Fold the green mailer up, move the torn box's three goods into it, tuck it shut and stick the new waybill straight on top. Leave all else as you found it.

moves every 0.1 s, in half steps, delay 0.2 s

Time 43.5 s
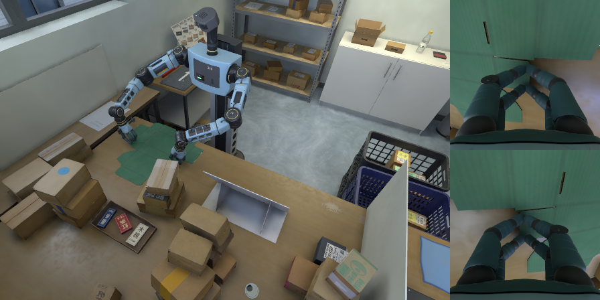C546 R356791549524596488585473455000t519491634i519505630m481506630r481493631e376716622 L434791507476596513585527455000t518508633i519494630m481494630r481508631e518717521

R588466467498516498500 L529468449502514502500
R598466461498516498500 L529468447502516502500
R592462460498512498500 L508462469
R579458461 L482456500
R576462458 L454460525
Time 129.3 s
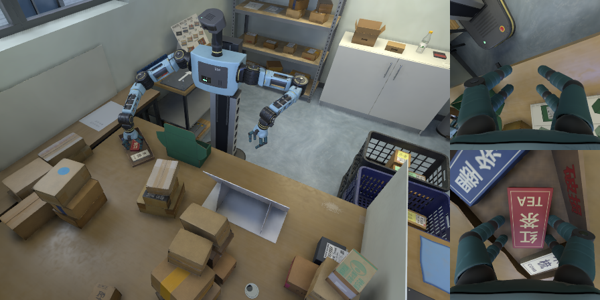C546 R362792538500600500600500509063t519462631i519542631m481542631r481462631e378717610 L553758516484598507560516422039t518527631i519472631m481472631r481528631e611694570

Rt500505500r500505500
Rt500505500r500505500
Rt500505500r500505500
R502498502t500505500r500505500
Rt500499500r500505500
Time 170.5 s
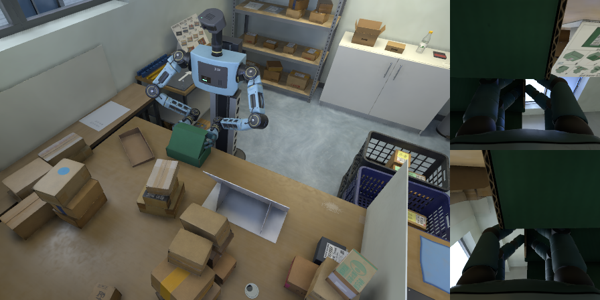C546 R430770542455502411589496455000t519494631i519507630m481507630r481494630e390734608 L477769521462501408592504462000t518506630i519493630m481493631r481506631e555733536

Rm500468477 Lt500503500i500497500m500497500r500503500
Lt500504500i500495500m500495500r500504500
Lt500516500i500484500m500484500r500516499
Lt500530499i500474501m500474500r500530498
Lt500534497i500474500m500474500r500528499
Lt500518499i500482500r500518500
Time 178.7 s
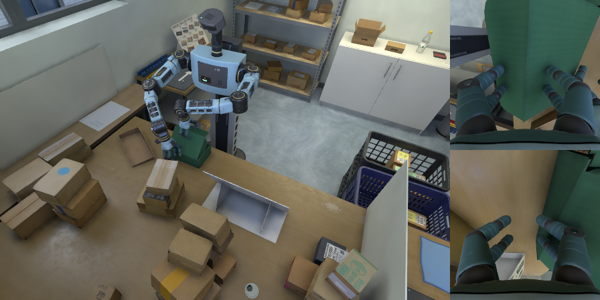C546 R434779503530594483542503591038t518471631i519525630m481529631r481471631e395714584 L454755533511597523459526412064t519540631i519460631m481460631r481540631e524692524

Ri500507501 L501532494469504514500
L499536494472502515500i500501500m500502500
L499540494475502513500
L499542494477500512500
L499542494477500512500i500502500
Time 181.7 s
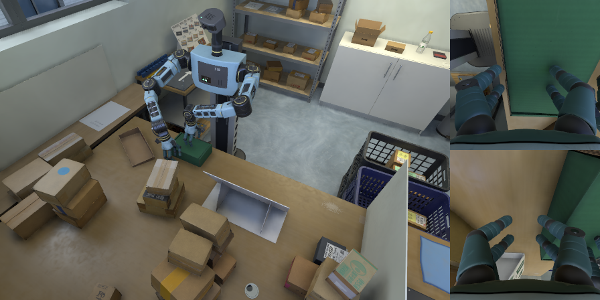C546 R433778503530594482542504591036t518474631i519526631m481526631r481473631e394713585 L457774537501600503455503411075t519546631i519455631m481455631r481548631e529698523

R405448587511518508500t500501500i500498500m500498500r500502500e428464573 L561384460498488502500t500499500
R394472601514520511500t500506499i500491498m500491498r500509498 L597426455502476502500r500496500e608462494
R388490608518524514500t500502499i500497499m500497499r500503499 L632466454504460503500e643480501
R387498612519526516500t500507498i500490497m500490497r500510497 L654490456505452503500e667496514
R387504614521528519500t500498501i500503501m500503501r500498501 L665504460507444504500e671506531
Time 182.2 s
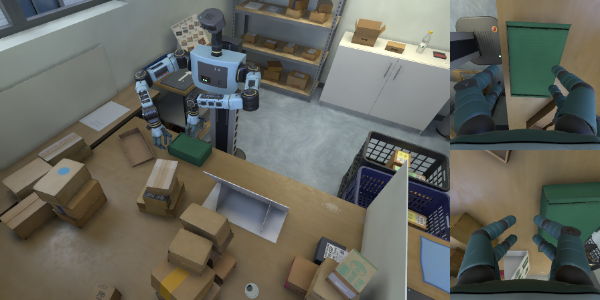C546 R417764516524596483552503586024t518480631i519520631m481520631r481479631e380706598 L465751531499600501459500409081t519549631i519451631m481451631r481550631e541686521

R386508615521528519500 L669510463509440504500e675514550
R386514615523530519500 L671514464509438504500e671516570
R386518615523532519500 L670514466509438504500
R388524616524532521500 L672516468509438504500
R388528616524532521500 L671516472509440504500
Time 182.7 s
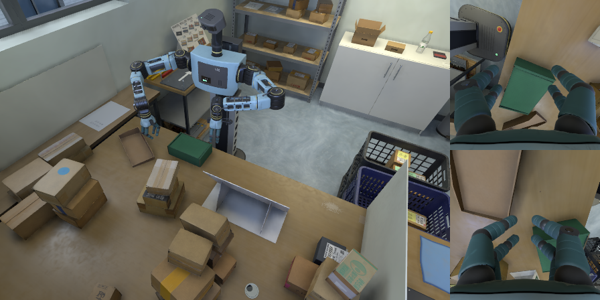C546 R394765538510599492567499575023t518480631i519519631m481519631r481481631e371702617 L496751522494600504495504400081t519549631i519451631m481451631r481549631e575687527

R389532614524532521500 L674516479509440504500
R394532611524532521500 L675518485507440504500
R420524584517524516500 L674520497507440504500
R453514552512514511500 L668520506507442504500
L626516512506456501500
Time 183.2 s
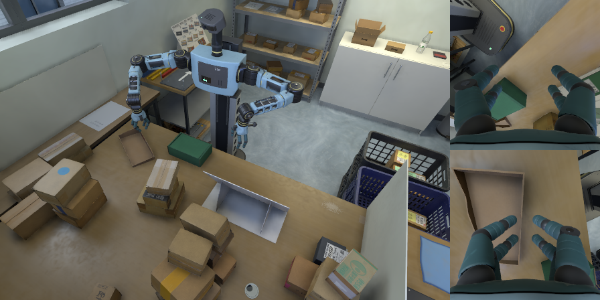C546 R372771560497600506581499558024t518480631i519520631m481520631r481481631e368700632 L530754516487599507535511407081t519549631i519451631m481451631r481549631e602691550

L576510509
L532504504502488498500
L510502502
hold
hold
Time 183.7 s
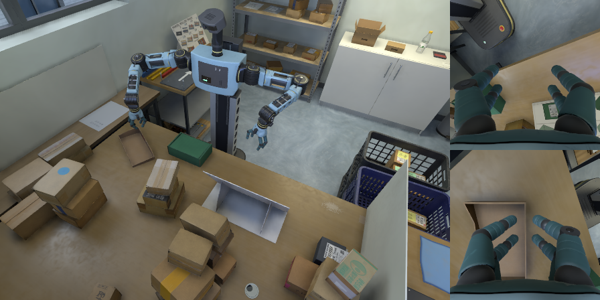C546 R366773567493599512585500553024t518480631i519520631m481520631r481481631e368699634 L552757516484598506559515420081t519549631i519451631m481451631r481549631e611693569

R502534502t500501500i500499500m500499500
R500570502r500501500
R500588502
R500580502
R501552504
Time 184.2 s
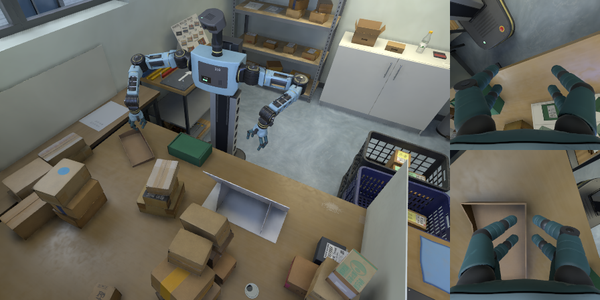C546 R366777567493599512585500553023t518481631i519519631m481519631r481481631e369701633 L552757517484599506560515421081t519549631i519451631m481451631r481549631e611693570

R501526504
hold
Rt500505500i500495500m500496500r500504500
hold
Rt500505500m500496500r500504500
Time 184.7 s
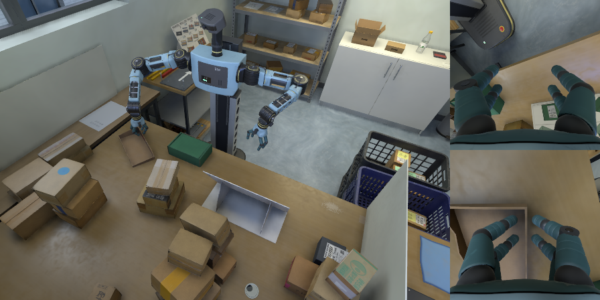C546 R366787567493599512585500553022t518481631i519519631m481519631r481481631e369704631 L552757516484599506560515421081t519549631i519451631m481451631r481549631e611693570

Rt500505500i500495500m500496500r500504500
Rt500505500m500496500r500504500
Rt500505500i500495500m500496500r500504500
Rt500505500i500495500m500496500r500504500
Rt500505500i500495500m500496500r500504500
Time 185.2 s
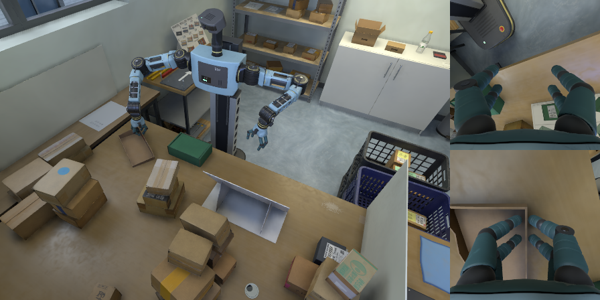C546 R366788567493599512585500553007t518489631i519512631m481513631r481487631e369704631 L552757516484599506560515421081t519549631i519451631m481451631r481549631e611693570

R503500496500502500500t500504500i500495500m500496500r500504500
R512500470500508500500t500500499i500500499m500495500r500504500e503502464
R523500437500516500500t500500499i500501499m500501500r500504500
R532500413500520498500t500506498i500493497m500495498r500504498
R537500401500524498500t500511496i500485494m500488494r500510495
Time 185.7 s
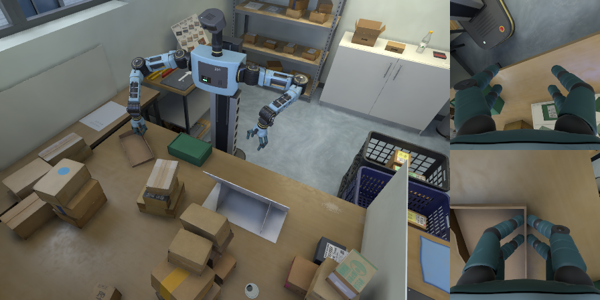C546 R366788566493599512586500552000t518493632i519509632m481509631r481492631e369704630 L552757517484599506560515421081t519549631i519451631m481451631r481549631e611693570

R537498399500524498500t500514494i500479490m500480490r500516491
R539498400500524498500t500514493i500479489m500480489r500517490
R536498405498522498500m500481490r500516491
R535498409498520498500m500482490
R529498416498520500500i500480490
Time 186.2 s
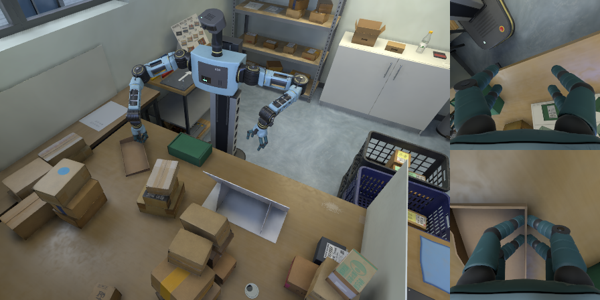C546 R373788547496599514593498538000t518495631i519508631m481508631r481494630e374708612 L552757516484599506560515421081t519549631i519451631m481451631r481549631e611693570

R528498422498518500500
R525498428498518500500
R524498433498516500500
R518498453
hold
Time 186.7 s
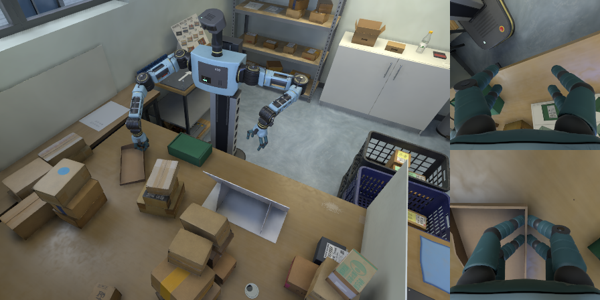C546 R379788529500599515597497525000t518495631i519508631m481507631r481494630e384711595 L552757516484599506560515421081t519549631i519451631m481451631r481549631e611693570

hold
hold
hold
R500500502
hold
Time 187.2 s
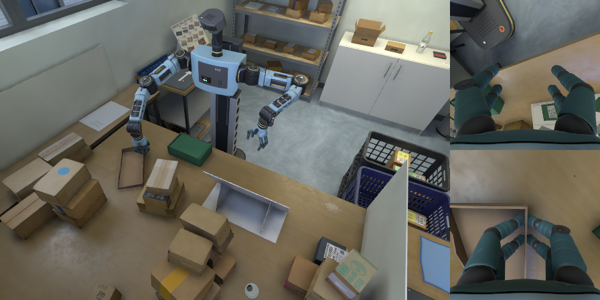C546 R381787523500599514598497520000t518495631i519508631m481507631r481494630e390712589 L552757516484599506560515421081t519549631i519451631m481451631r481549631e611693570

hold
R499500504
R499498506 B501500500
R498498510 B502501501
R500500512 B503501501
R499500514500502500500 B504501501
R499500516 B505501502
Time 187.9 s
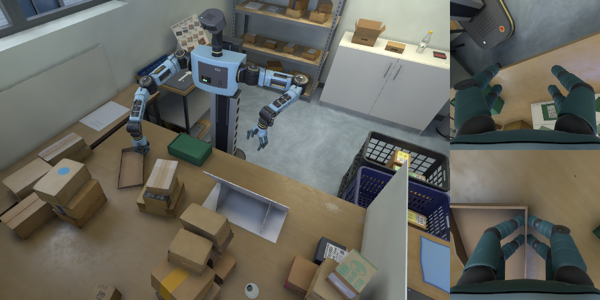C546 R381788523500599514598497521000t518495631i519508631m481507631r481494630e389712589 L552757516484599506560515421081t519549631i519451631m481451631r481549631e611693569

R498498518 B505501502
R498498520 B505501502
R497498524 B506501502
R496498528500502498500 B507502503
R496500528t500512494r500517491 B508502503
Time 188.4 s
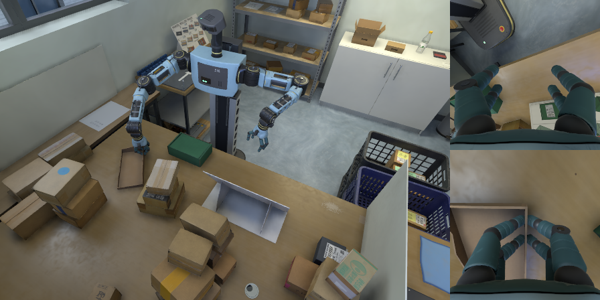C546 R381788523500599514598497520000t518495631i519508631m481507631r481494630e386712589 L553757514484598506560515421081t519549631i519451631m481451631r481549631e611693568

R496500530 B508502503
R497498534500502500500 B509502504
R496498538e475490532 B510503504
R496498540500502500500 B510503504
R496500540500502500500 B511503504
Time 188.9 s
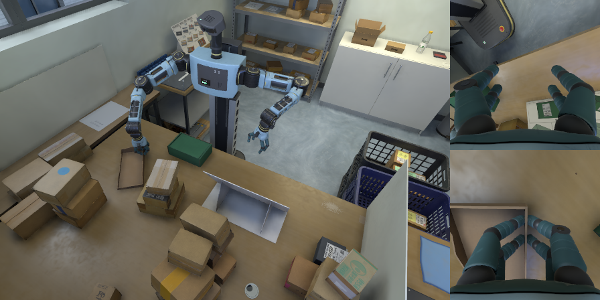C546 R381788522500599514598497520000t518495631i519508631m481507631r481494630e382711588 L553757510484598506561515422081t519549631i519451631m481451631r481549631e611693565

R497498542 B512502505
R497500544500502498500 B512503505
R495500546500504498500 L500498502 B512503505
R494498550 B513503505
R495498552500504500500 B514503505
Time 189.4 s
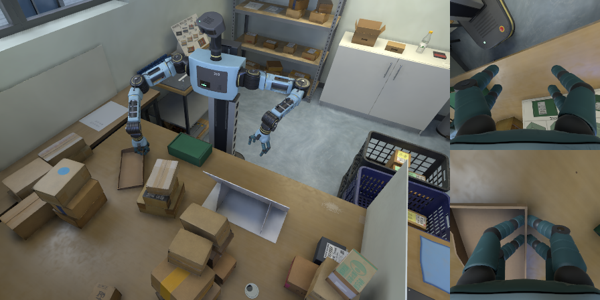C546 R381788522500599514598497521000t518495631i519508631m481507631r481494630e376710587 L554757505484599506562515423081t519549631i519451631m481451631r481549631e612693560

R493500552 B514504505
R495500552500504500500 B514504506
R495498554 B514504506
R495498556 B515503506
R494500558500504498500 B516503506
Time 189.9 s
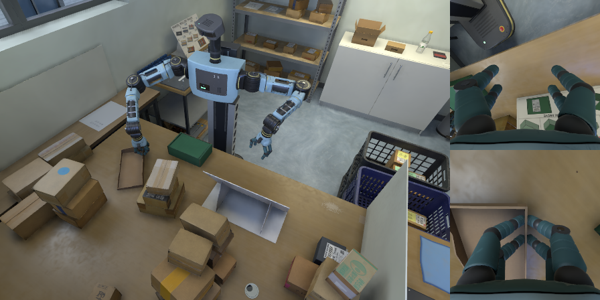C546 R381788522500599514598497520000t518495631i519508631m481507631r481494630e372709586 L556757498484599506564515425081t519549631i519451631m481451631r481549631e612693555

R494500560 B516504506
R494500560500504500500 B516504506
R496498560500504500500 B516504506
R495498562 B516504507
R493500562500504500500 B517505507
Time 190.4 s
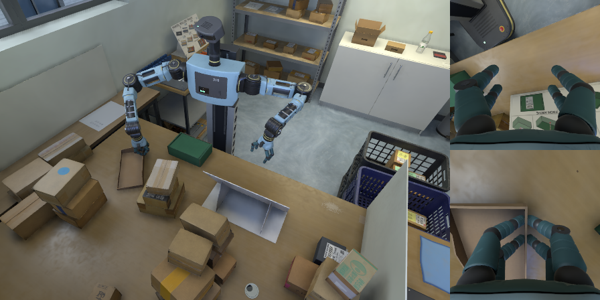C546 R381788521500599514598497520000t518495631i519508631m481507631r481494630e367707585 L557757491484599505566515426081t519549631i519451631m481451631r481549631e612693549

R493500562500504500500 B517504506
R493500562 B517504506
R493500564502504498500 B517504507
R493498564500504498500 B517504507
R495498562500504500500 B516504506
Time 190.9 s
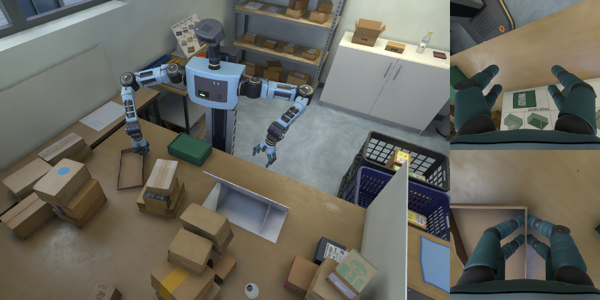C546 R381788521500599514598497521000t518495631i519508631m481507631r481494630e365704583 L559757483483598505567515428081t519549631i519451631m481451631r481549631e613693542

R495498564500504500500 B516505506
R495498564500504500500 B517505507
R493498562 B517504507
R494500560500504500500 B517504507
R494500560 B516504506
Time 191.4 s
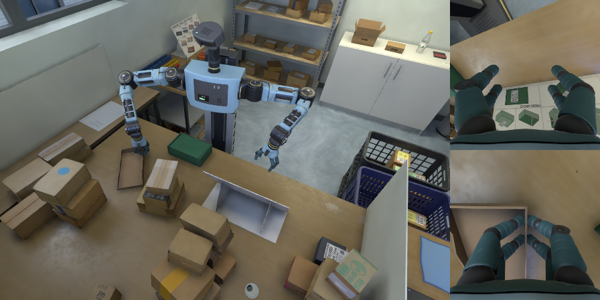C546 R381787522500599514598497520000t518495631i519508631m481507631r481494630e364700581 L562757476483599504569515429081t519549631i519451631m481451631r481549631e614693536

R496500560500504500500 B516504506
R496498560 B516504506
R494500560502504498500 B516504506
R495500556 B515504506
R495500556500504498500 B515503506
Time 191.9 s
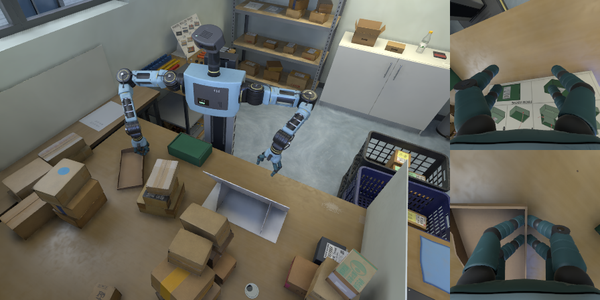C546 R381788521500599514598497520000t518495631i519508631m481507631r481494630e364695578 L564757468483599504571515431081t519549631i519451631m481451631r481549631e614693530

R495498556500504500500 B514503506
R495498554 B514503506
R495498552 B514504505
R496500550500502500500e511480537 B513504505
R496500548500504500500e513482537 Le498506500 B513503505
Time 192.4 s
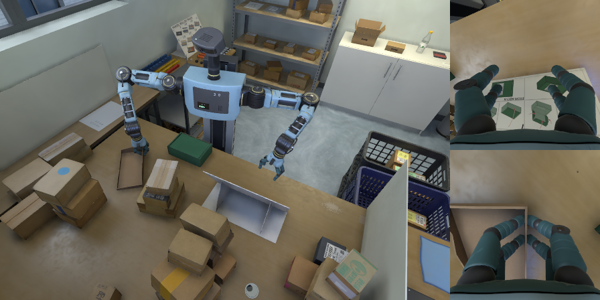C546 R381788522500599514598497520000t518495631i519508631m481507631r481494630e365689575 L566757461483599504573515433081t519549631i519451631m481451631r481549631e615693524

R496498548 B512503505
R497500546 B512503504
R497500544500502500500 B511503504
R497498542500502500500 B511502504
R496498538 B510502504
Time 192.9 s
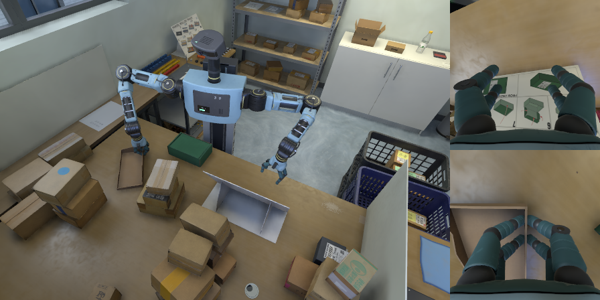C546 R381788522500599514598497520000t518495631i519508631m481507631r481494630e368685572 L568757456483599503574515434081t519549631i519451631m481451631r481549631e616693519

R497498536500502500500 B509502504
R497500534 B508503504
R497500532500502500500 B508502503
R498500530500502500500 B508502503
R497500526 B507502503
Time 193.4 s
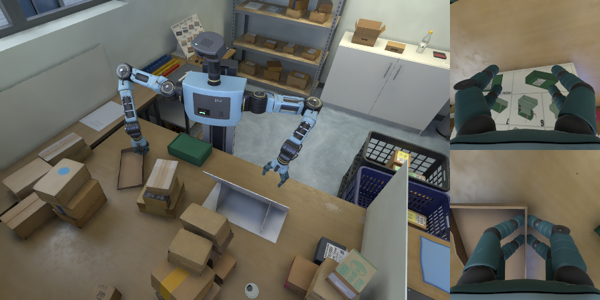C546 R381788522500599514598497520000t518495631i519508631m481507631r481494630e370681570 L570757451483599503575515435081t519549631i519451631m481451631r481549631e617693516

R497500524500502500500 B506501502
R498498522 B505501502
R498500520 B504501502
R499500516 B503501501
R500498512 B503501501
